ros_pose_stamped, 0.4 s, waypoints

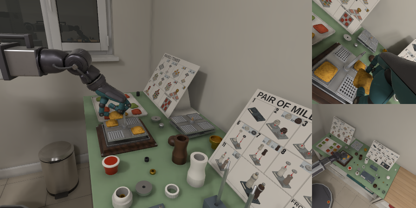R 683 75 124, -4 -4 -100, 96 29 -5, 18, tips 16 21 106, 17 76 105, 7 33 70, -8 29 64, -17 31 57. Base. Camera 791 -561 452, 6 92 -40, 100 -5 4
pose: {position: {x: 0.6833, y: 0.0746, z: 0.1241}, orientation: {x: -0.594, y: -0.804, z: 0.027, w: 0.004}}
gripper: {position: 0.0178}
thumb: {thumb_x: 0.0163, thumb_y: 0.0213, thumb_z: 0.1059}
index: {index_x: 0.0166, index_y: 0.0756, index_z: 0.1046}
middle: {middle_x: 0.0068, middle_y: 0.0326, middle_z: 0.0697}
ring: {ring_x: -0.0077, ring_y: 0.0289, ring_z: 0.0642}
little: {little_x: -0.0169, little_y: 0.0312, little_z: 0.0566}
base: {forward: 0.0000, left: 0.0000, turn_left: 0.000}

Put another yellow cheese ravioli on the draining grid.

pose: {position: {x: 0.6836, y: 0.0727, z: 0.0731}, orientation: {x: -0.595, y: -0.803, z: 0.027, w: 0.002}}
gripper: {position: 0.0023}
thumb: {thumb_x: 0.0169, thumb_y: 0.0312, thumb_z: 0.1028}
index: {index_x: 0.0183, index_y: 0.0667, index_z: 0.1017}
middle: {middle_x: 0.0068, middle_y: 0.0323, middle_z: 0.0701}
ring: {ring_x: -0.0079, ring_y: 0.0291, ring_z: 0.0628}
little: {little_x: -0.0161, little_y: 0.0310, little_z: 0.0577}
base: {forward: -0.0002, left: 0.0001, turn_left: 0.000}
